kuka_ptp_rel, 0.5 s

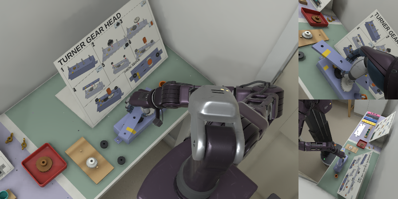R joints -5 56 -30 114 27 -43 28, 379 -234 121, 1 1 -100, 95 31 1, 29, tips 13 19 104, 20 60 105, 5 61 105, -8 35 47, -18 34 43. Torso joints 851. Base. Camera 2 235 1323, 28 -39 -88, -72 -69 8

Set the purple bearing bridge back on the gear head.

PTP_REL {A1 -3.11, A2 -4.92, A3 5.58, A4 -2.37, A5 -7.31, A6 -4.77, A7 9.29}
GRIP(14.3)
